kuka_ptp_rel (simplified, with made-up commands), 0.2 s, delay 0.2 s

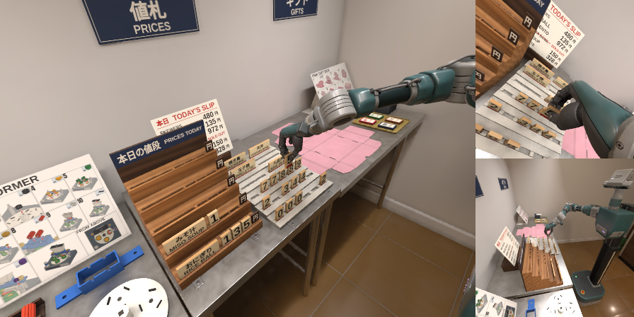R joints 84 64 -92 123 42 -66 70, 532 -185 132, 11 0 -99, 99 1 11, 3, tips 15 38 124, 23 56 125, 6 56 125, -10 42 56, -22 42 51. Torso joints 695. Base. Camera 152 292 519, 68 -49 -54, -63 -77 -9

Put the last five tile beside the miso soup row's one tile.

PTP_REL {A1 1.15, A2 -8.21, A3 0.06, A4 -1.18, A5 0.41, A6 -5.30, A7 4.36}
GRIP(0.0)
